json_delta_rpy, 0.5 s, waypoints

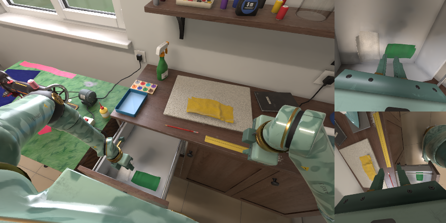R 386 -138 1028, 33 1 -94, -94 -2 -33, 35. L 279 293 666, 0 -34 -94, 0 -94 34, 19. Base. Head 20 52. Camera 110 26 1454, 58 21 -79, 34 -94 0

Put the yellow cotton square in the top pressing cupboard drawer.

{"right": {"position": {"x": -0.2, "y": 0.0, "z": 0.0}}, "left": {"position": {"x": -0.1, "y": 1.3, "z": -0.5}}, "base": {"forward": 0.2, "left": 0.0, "turn_left": 0.0}, "head": {"pan": -0.1, "tilt": 0.0}}
